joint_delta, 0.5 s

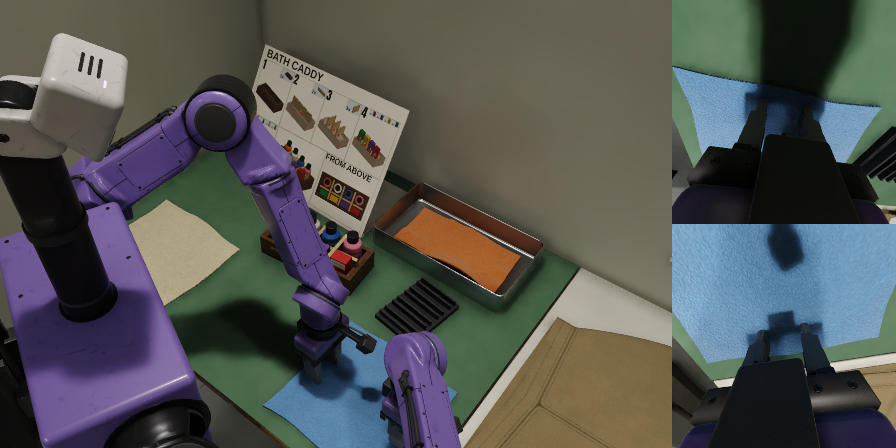R joints 72 47 88 110 -77 -97 -17, 444 -154 16, 1 0 -100, 93 36 0, 43. L joints 130 -12 32 112 129 30 -6, 376 24 16, 0 0 -100, 93 37 0, 43. Torso joints 718. Base. Camera 75 -591 1062, 34 63 -70, 88 -47 0

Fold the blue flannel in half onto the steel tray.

R497499500496499504495493 L498497498499499497503493 B500500500
